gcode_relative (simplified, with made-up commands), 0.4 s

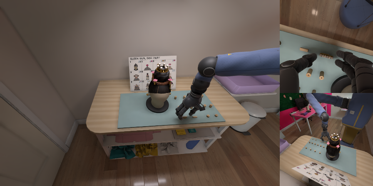R 647 -196 62, 0 2 -100, -47 88 2, 56, tips 0 -40 177, 15 38 178, -15 38 178. Base. Camera 139 11 660, 73 15 -66, 20 -98 0

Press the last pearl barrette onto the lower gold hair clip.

G91 G1 X2.7 Y-0.4 Z-11.5 A-0.5 B0.4 C0.0 S55.5
